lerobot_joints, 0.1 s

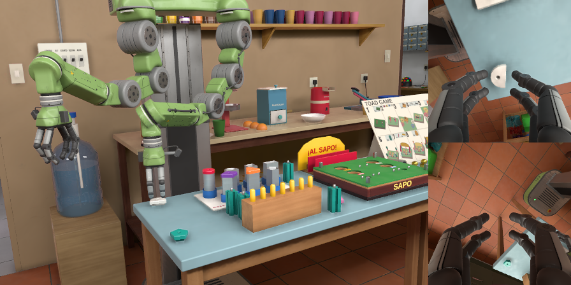R joints 55 -22 87 49 116 153 -65, 310 -525 1001, 0 0 -100, -58 82 0, 34, tips 19 -25 146, 18 25 146, -18 25 146, -18 -25 146. L joints -62 20 21 57 138 122 2, 317 -248 848, 0 0 -100, 95 -30 0, 40, tips 18 28 147, 18 -28 147, -18 -28 147, -18 28 147. Torso joints 765. Base. Camera 1460 -588 1236, -88 43 -20, 45 89 -5
{"right_j1.pos": 55.0, "right_j2.pos": -21.8, "right_j3.pos": 87.4, "right_j4.pos": 49.3, "right_j5.pos": 115.7, "right_j6.pos": 153.2, "right_j7.pos": -64.7, "right_grip.pos": 27, "right_thumb_x.pos": 18.7, "right_thumb_y.pos": -25.0, "right_thumb_z.pos": 146.1, "right_index_x.pos": 18.4, "right_index_y.pos": 25.0, "right_index_z.pos": 146.1, "right_middle_x.pos": -18.4, "right_middle_y.pos": 24.8, "right_middle_z.pos": 146.2, "right_ring_x.pos": -18.4, "right_ring_y.pos": -25.4, "right_ring_z.pos": 146.2, "left_j1.pos": -62.0, "left_j2.pos": 20.1, "left_j3.pos": 21.3, "left_j4.pos": 57.0, "left_j5.pos": 137.9, "left_j6.pos": 121.9, "left_j7.pos": 2.3, "left_grip.pos": 32, "left_thumb_x.pos": 18.4, "left_thumb_y.pos": 28.1, "left_thumb_z.pos": 146.8, "left_index_x.pos": 18.4, "left_index_y.pos": -28.2, "left_index_z.pos": 146.5, "left_middle_x.pos": -18.4, "left_middle_y.pos": -28.1, "left_middle_z.pos": 146.6, "left_ring_x.pos": -18.4, "left_ring_y.pos": 27.9, "left_ring_z.pos": 146.8, "t1.pos": 765.5, "forward.pos": 0.0, "left.pos": 0.0, "turn_left.pos": 0.0}

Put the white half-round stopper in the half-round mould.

{"right_j1.pos": 55.1, "right_j2.pos": -21.7, "right_j3.pos": 87.3, "right_j4.pos": 49.3, "right_j5.pos": 115.7, "right_j6.pos": 153.2, "right_j7.pos": -64.7, "right_grip.pos": 27, "right_thumb_x.pos": 18.7, "right_thumb_y.pos": -25.1, "right_thumb_z.pos": 146.1, "right_index_x.pos": 18.4, "right_index_y.pos": 25.1, "right_index_z.pos": 146.0, "right_middle_x.pos": -18.4, "right_middle_y.pos": 24.6, "right_middle_z.pos": 146.1, "right_ring_x.pos": -18.4, "right_ring_y.pos": -25.5, "right_ring_z.pos": 146.1, "left_j1.pos": -62.0, "left_j2.pos": 19.8, "left_j3.pos": 21.3, "left_j4.pos": 57.3, "left_j5.pos": 138.1, "left_j6.pos": 121.7, "left_j7.pos": 2.3, "left_grip.pos": 32, "left_thumb_x.pos": 18.4, "left_thumb_y.pos": 28.3, "left_thumb_z.pos": 146.7, "left_index_x.pos": 18.4, "left_index_y.pos": -28.1, "left_index_z.pos": 146.6, "left_middle_x.pos": -18.4, "left_middle_y.pos": -28.2, "left_middle_z.pos": 146.7, "left_ring_x.pos": -18.4, "left_ring_y.pos": 27.8, "left_ring_z.pos": 146.9, "t1.pos": 765.5, "forward.pos": -0.1, "left.pos": -0.1, "turn_left.pos": 0.0}
